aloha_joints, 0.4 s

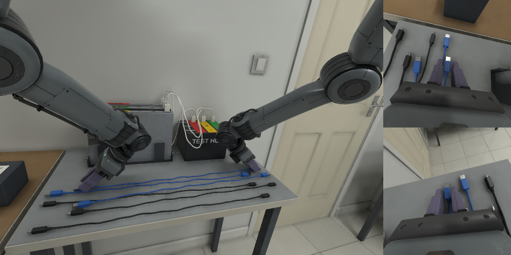R joints 21 17 -60 53 -2 -88 -36, 398 -314 20, -3 -71 -71, -100 5 0, 24. L joints 19 18 -62 59 -4 -90 -34, 381 292 24, -1 71 -71, 100 2 0, 24. Torso joints 641. Base. Camera -144 156 405, 89 -30 -35, -29 -95 10
[0.339, 0.316, -1.080, 1.022, -0.071, -1.575, -0.588, 0.25, 0.365, 0.302, -1.043, 0.932, -0.041, -1.528, -0.635, 0.25, 0.641, 0.000, 0.000, 0.000]

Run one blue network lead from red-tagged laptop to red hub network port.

[0.339, 0.316, -1.080, 1.021, -0.071, -1.576, -0.588, 0.00, 0.363, 0.304, -1.043, 0.935, -0.040, -1.527, -0.634, 0.00, 0.641, 0.000, 0.000, 0.000]
